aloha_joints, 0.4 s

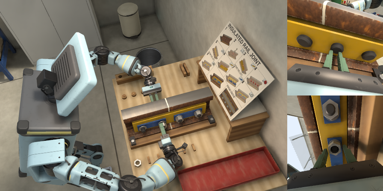R joints 103 35 -113 70 22 61 -46, 564 -83 101, -1 100 1, 14 1 -99, 48. L joints 94 40 -82 82 -42 47 -78, 568 78 97, 3 -91 -42, -100 -4 1, 16. Torso joints 409. Base. Camera 457 -765 1316, 4 61 -79, 97 -21 -12
[1.644, 0.703, -1.436, 1.428, -0.725, 0.820, -1.365, 0.15, 1.806, 0.617, -1.977, 1.217, 0.380, 1.059, -0.805, 0.44, 0.409, 0.000, 0.000, 0.000]

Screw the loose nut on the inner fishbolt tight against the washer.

[1.648, 0.696, -1.438, 1.434, -0.728, 0.810, -1.357, 0.15, 1.704, 0.627, -1.785, 1.193, 0.198, 1.044, -1.559, 0.44, 0.408, 0.000, 0.000, 0.000]
